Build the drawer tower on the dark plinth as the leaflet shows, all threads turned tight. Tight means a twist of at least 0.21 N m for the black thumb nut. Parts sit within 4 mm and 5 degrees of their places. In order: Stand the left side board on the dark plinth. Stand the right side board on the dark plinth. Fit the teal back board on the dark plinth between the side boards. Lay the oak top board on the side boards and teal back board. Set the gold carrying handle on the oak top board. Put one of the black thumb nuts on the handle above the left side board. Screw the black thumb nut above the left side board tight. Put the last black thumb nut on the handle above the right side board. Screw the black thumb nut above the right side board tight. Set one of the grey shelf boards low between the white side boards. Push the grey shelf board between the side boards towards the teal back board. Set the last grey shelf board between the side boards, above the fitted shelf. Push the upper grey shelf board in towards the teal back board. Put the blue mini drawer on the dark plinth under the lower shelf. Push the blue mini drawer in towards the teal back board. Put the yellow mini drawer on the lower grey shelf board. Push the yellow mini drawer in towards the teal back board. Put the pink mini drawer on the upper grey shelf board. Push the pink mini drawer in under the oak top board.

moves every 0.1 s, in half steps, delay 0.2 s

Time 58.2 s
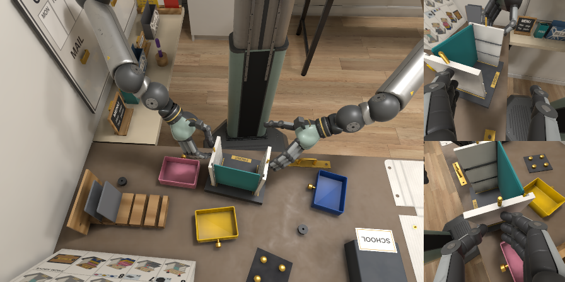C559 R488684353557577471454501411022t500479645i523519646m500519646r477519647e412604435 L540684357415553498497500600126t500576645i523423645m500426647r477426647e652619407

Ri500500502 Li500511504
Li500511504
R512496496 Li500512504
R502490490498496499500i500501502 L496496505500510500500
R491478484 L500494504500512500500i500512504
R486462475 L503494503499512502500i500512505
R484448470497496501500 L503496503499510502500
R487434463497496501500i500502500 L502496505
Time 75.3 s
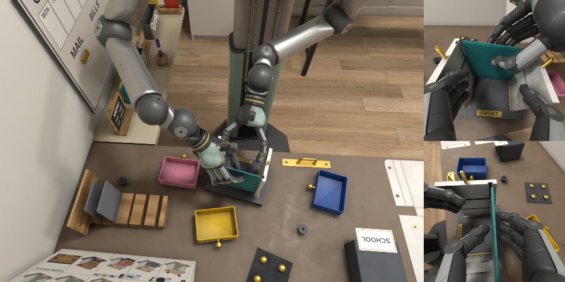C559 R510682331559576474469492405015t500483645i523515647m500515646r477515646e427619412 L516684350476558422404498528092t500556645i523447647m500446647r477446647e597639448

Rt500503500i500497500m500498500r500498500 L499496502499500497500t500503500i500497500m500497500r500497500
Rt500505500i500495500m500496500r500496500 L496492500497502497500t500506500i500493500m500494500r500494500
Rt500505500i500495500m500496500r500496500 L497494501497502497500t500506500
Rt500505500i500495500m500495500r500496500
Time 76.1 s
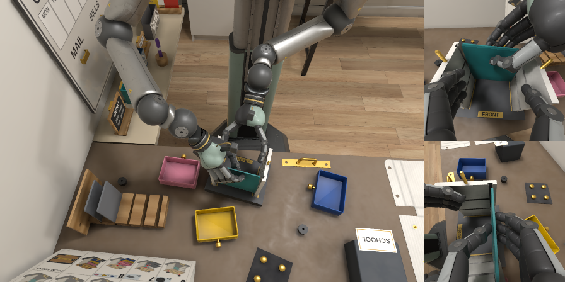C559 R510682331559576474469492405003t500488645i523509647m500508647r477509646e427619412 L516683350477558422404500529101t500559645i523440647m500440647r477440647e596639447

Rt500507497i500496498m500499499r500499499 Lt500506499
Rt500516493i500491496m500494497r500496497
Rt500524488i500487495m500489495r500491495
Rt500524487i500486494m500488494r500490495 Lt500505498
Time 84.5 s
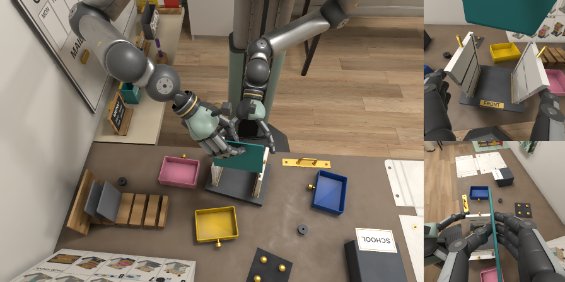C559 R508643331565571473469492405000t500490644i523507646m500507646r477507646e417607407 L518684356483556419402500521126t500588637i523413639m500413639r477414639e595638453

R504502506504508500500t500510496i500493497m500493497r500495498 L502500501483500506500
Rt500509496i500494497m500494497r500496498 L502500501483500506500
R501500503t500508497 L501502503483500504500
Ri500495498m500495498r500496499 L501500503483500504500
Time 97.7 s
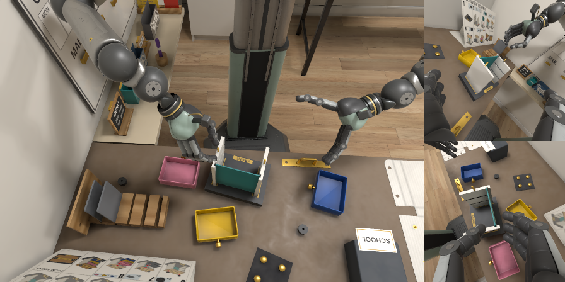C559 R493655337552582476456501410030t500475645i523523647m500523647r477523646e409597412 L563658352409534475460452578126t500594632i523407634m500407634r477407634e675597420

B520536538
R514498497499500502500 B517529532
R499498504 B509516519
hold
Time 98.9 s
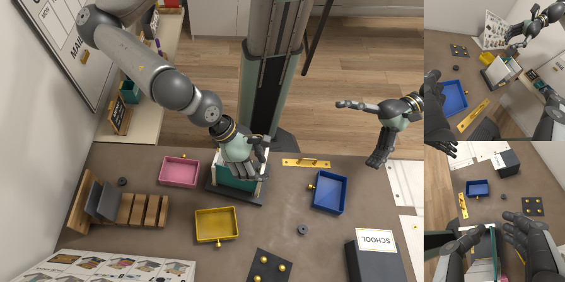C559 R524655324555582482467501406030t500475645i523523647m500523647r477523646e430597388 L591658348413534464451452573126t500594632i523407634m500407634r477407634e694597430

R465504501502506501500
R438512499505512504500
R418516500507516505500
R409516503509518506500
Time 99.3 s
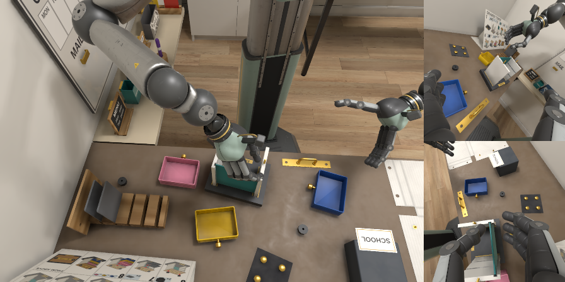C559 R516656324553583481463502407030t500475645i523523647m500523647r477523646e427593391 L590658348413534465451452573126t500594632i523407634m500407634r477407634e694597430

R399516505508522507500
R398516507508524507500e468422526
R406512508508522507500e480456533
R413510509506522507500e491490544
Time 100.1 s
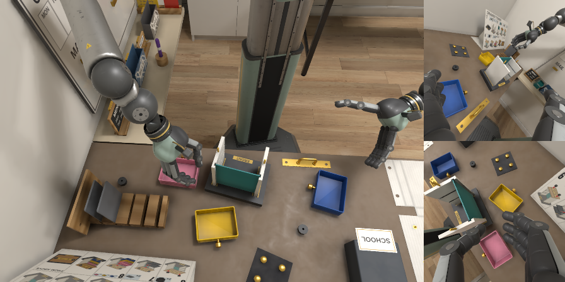C559 R475663326537590475433507426030t500475645i523523647m500523647r477523646e418577408 L590658348413534465451452573126t500594632i523407634m500407634r477407634e694597430

R399510516507532509500e511530547
R401510517505534509500e517536545
R401512517505534509500
R401514517505534510500
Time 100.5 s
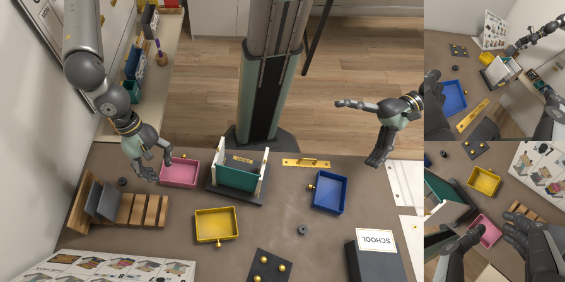C559 R452665329525593472417506444030t500475645i523523647m500523647r477523646e421584420 L590658348413534465451452573126t500594632i523407634m500407634r477407634e694597429

R402516515503534510500
R402518513501534509500e515530521
R403518511500532506500e516530515
R404520509500532506500
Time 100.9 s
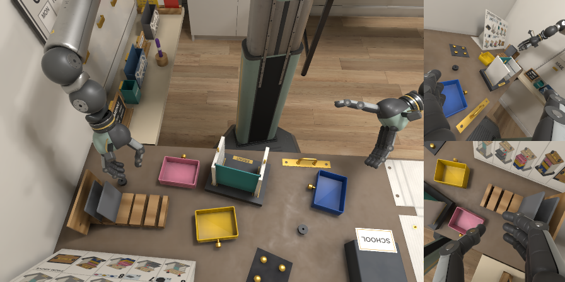C559 R429669332512594469405502468030t500475645i523523647m500523647r477523646e423588426 L590658348413534465451452573126t500594632i523407634m500407634r477407634e693597429

R405524508499532508500
R404526503499530508500
R412524500497528507500
R425522499498526506500
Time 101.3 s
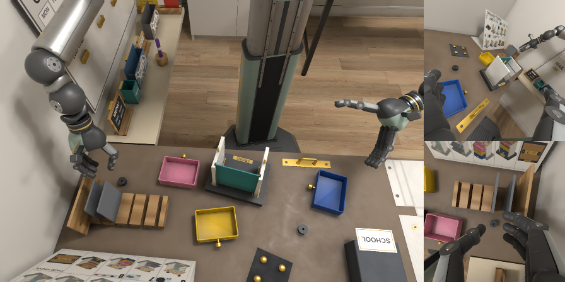C559 R407674333501595468400497491030t500475645i523523647m500523647r477523646e425591426 L590658348413534465451452573126t500594632i523407634m500407634r477407634e693597429

R446518500498522506500
R468510500496516505500e499502497
R484504502497510503500e499500502
hold
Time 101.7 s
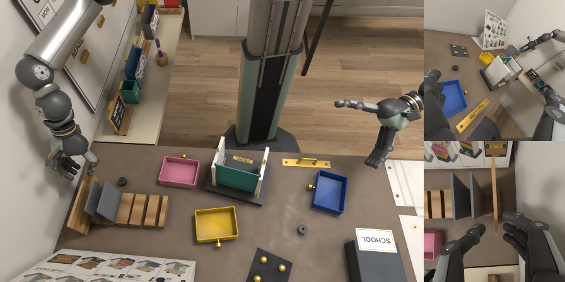C559 R395678332493594467400495506030t500475645i523523647m500523647r477523646e425592424 L590658348413534465451452573126t500594632i523407634m500407634r477407634e693597429

hold
hold
hold
hold
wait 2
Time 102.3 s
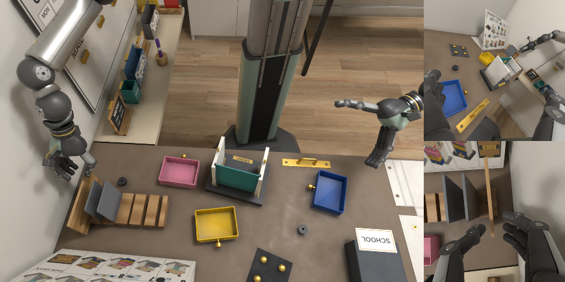C559 R393679332491594466401494509030t500475645i523523647m500523647r477523646e425592424 L590658348413534465451452573126t500594632i523407634m500407634r477407634e694597429

hold
R504498501
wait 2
R502498501t500501500i500499500
R505512493t500505500i500496500m500496500r500496500
R505526487t500506500i500495500m500495500r500495500
R504534484t500506500i500495500m500495500
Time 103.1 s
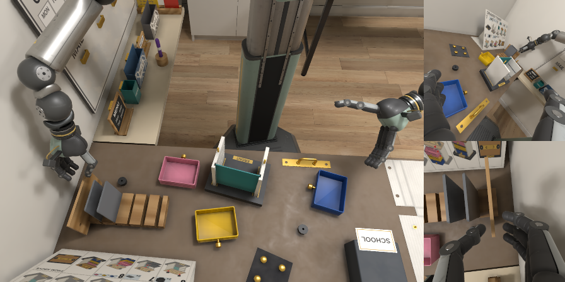C559 R394679332491594466401494509029t500476645i523522647m500523647r477523646e425593424 L590658348413534465451452573126t500594632i523407634m500407634r477407634e694597429

R504536484t500506500i500495500m500495500r500495500
R502530490t500506500i500495500m500495500r500495500
R502520494t500506500i500495500m500495500r500495500
R503510499t500506500i500495500m500495500r500495500
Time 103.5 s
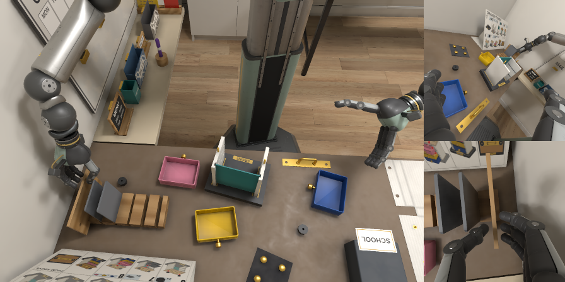C559 R395686328491594466401494509018t500482645i523517647m500518647r477518647e426595420 L590658348413534465451452573126t500594632i523407634m500407634r477407634e694597429

Rt500506500i500495500m500495500r500495500
Rt500506500i500495500m500495500r500495500
Rt500501500i500497500m500494500r500495500
Rt500506497i500497499m500497499r500497499
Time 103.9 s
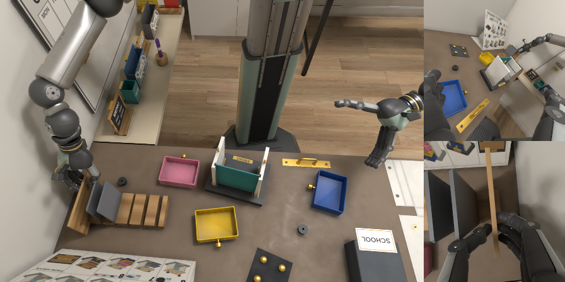C559 R395689327491594466401494509005t500488646i523511647m500512647r477512647e427597418 L590658348413534465451452573126t500594632i523407634m500407634r477407634e694597429

Rt500516491i500492496m500493496r500493496
Rt500525486i500488494m500489494r500489494
Rt500525485i500487494m500488494r500488494
Rt500524486
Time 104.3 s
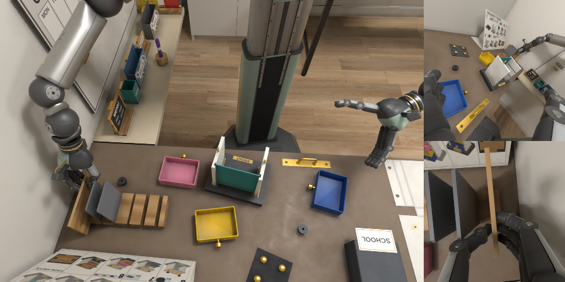C559 R395689327491594466401494509002t500490645i523510647m500510646r477510646e427597418 L590658348413534465451452573126t500594632i523407634m500407634r477407634e694597429

hold
Rm500487494
hold
R502494501
R502478501
R501458503
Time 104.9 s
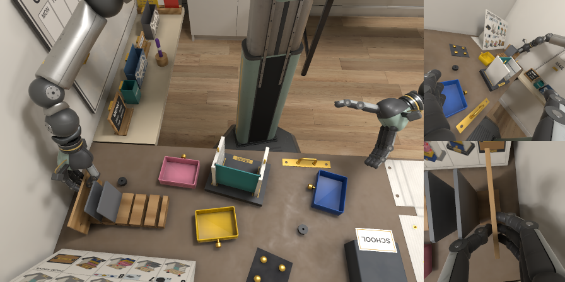C559 R395689327491594466401494509002t500490644i523510647m500510646r477510646e426597418 L590658348413534465451452573126t500594632i523407634m500407634r477407634e694597429

R499448504497496501500
R497446501492492503500e491478522
R491440496485484505500
R486430492480478507500
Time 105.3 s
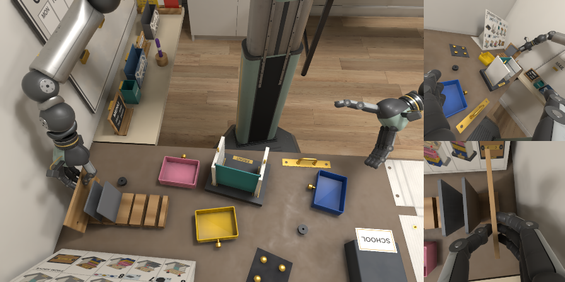C559 R394682327491593465401493508002t500490644i523510647m500510646r477510646e425594420 L590658348413534465451452573126t500594632i523407634m500407634r477407634e694597429

R490424487479476511500
R498422484478474513500
R507422481475474514500
R518428481475476514500
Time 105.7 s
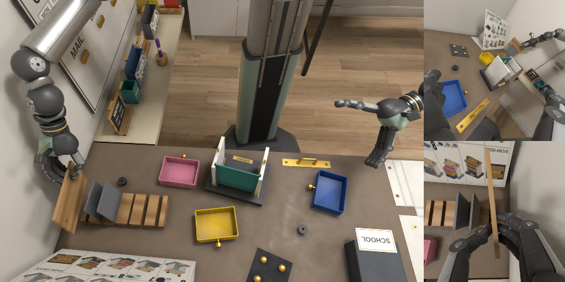C559 R392668325492587452401488495002t500490644i523510647m500510646r477510646e425590428 L590658348413534465451452573126t500594632i523407634m500407634r477407634e694597429

R531434482474476516500e522522537
R542438482476476516500e529534535
R553446486476478516500e530532538
R561452487474480518500e531526540
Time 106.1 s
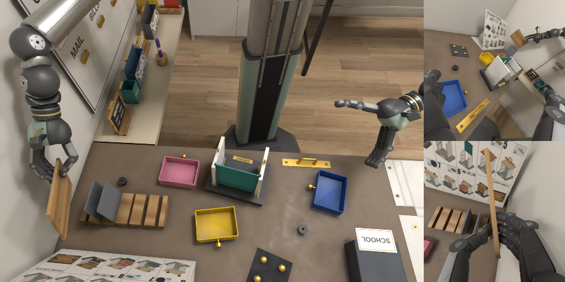C559 R397651320493575434406472478002t500490644i523510647m500510646r477510646e429594438 L590658348413534465451452573126t500594632i523407634m500407634r477407634e693597429

R570458491473480519500
R578464494475480520500
R585472497475482520500
R592476502475482520500
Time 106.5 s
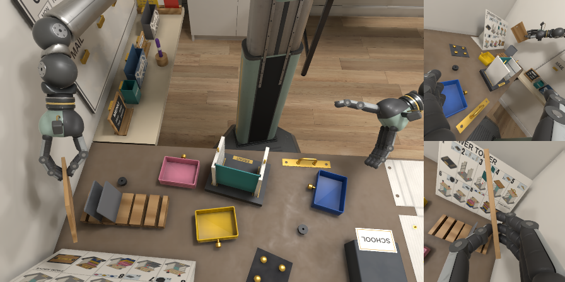C559 R410641317495561421416455470002t500490644i523510647m500510646r477510646e437600447 L590658348413534465451452573126t500594632i523407634m500407634r477407634e694597429

R598482508474484522500
R601488512474484522500e572534548
R603494517474486522500t500523488i500486494e579532546
R605498522476488523500
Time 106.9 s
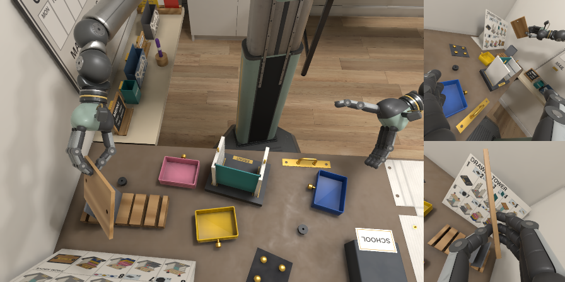C559 R431636317497545411429436471002t500490644i523510647m500510646r477510646e451608457 L590658348413534465451452573126t500594632i523407634m500407634r477407634e693597429

R606504527476488523500
R604508530476488523500
R600512535476490523500
R599516539477492521500
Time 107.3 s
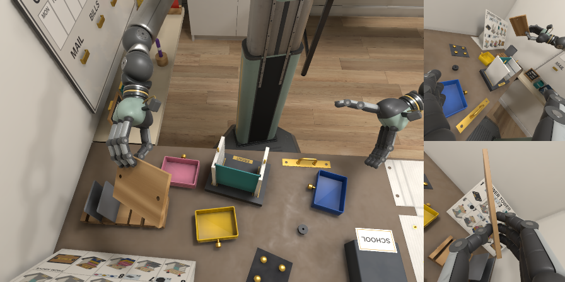C559 R453636322499528404444420477002t500490644i523510647m500510646r477510646e471614467 L590658348413534465451452573126t500594632i523407634m500407634r477407634e693597429

R595520542477494521500
R594524546477494521500
R588528550479496522500
R584532555479496522500
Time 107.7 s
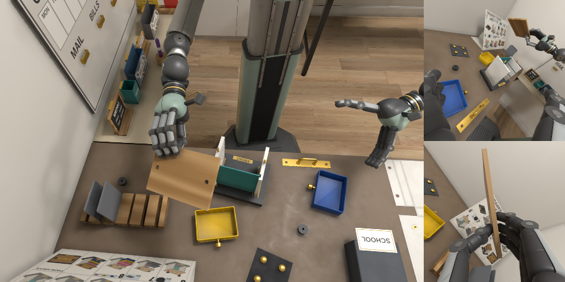C559 R475640330501511401459409490002t500490644i523510647m500510646r477510646e493613475 L591658348413534465451452573126t500594632i523407634m500407634r477407634e693597429

R580538559479496522500e528476522
R575544560479498520500e514482514
R566552561479498520500e513494505
R558556560479498520500e509506495
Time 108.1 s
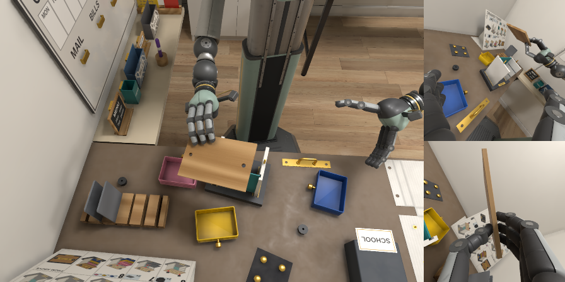C559 R494648342502496400475403503002t500490644i523510647m500510646r477510646e501608480 L591658349413534465451452573126t500594632i523407634m500407634r477407634e693597429

R545558550480500518500
R532558538483500515500
R517552522487500510500
R505542510491500507500
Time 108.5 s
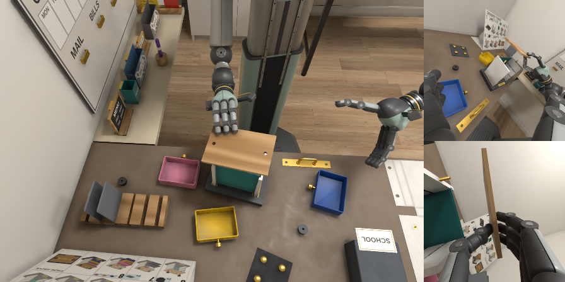C559 R505658353504483401487402516002t500490644i523510647m500510646r477511646e503609479 L591658349413534465451452573126t500594632i523407634m500407634r477407634e693597429

R499522504494500504500
R497508501
hold
hold
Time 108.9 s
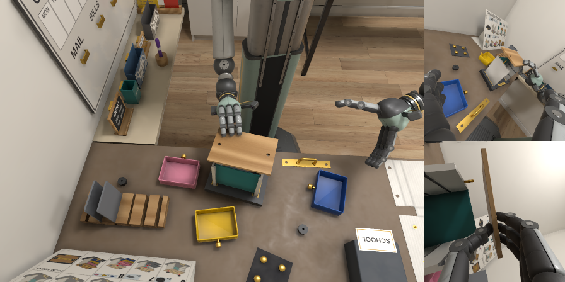C559 R507667356505476403494403524002t500490644i523510647m500510646r477511646e502615474 L591658348413534465451452573126t500594632i523407634m500407634r477407634e693597429

hold
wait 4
R496500500
hold
hold
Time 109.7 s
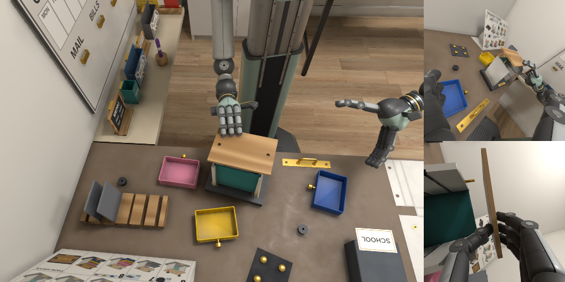C559 R507667356505476403494403523002t500490644i523510647m500510646r477511646e502615474 L591658349413534465451452573126t500594632i523407634m500407634r477407634e693597429

R497500501t500522488i500486493r500487494
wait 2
R497502501502500501500
R496506500506500502500
R495508502507500503500
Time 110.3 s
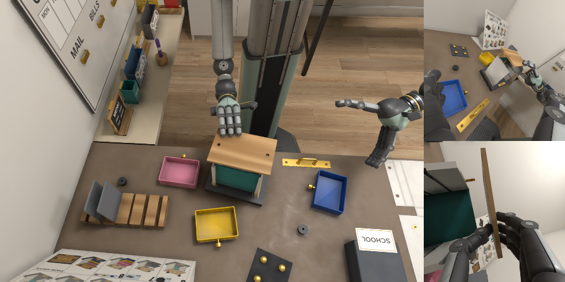C559 R507668356505477403494403523002t500490644i523509646m500510646r477511646e501615474 L591658349413534465451452573126t500594632i523407634m500407634r477407634e693597429

R495508502507500505500
R497508503505498504500
R497510501
R497510501
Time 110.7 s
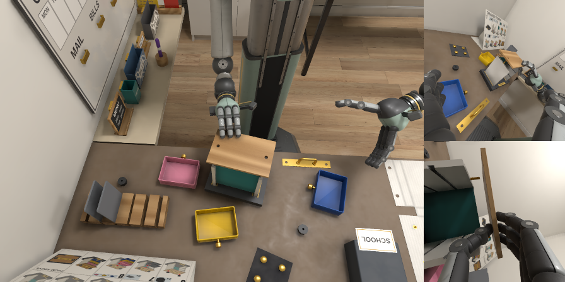C559 R506669356505481402496402519002t500490644i523509646m500510646r477511646e501614474 L591658349413534465451452573126t500594632i523407634m500407634r477407634e693597429

R497510501
R497510501
R497510501
R499510502
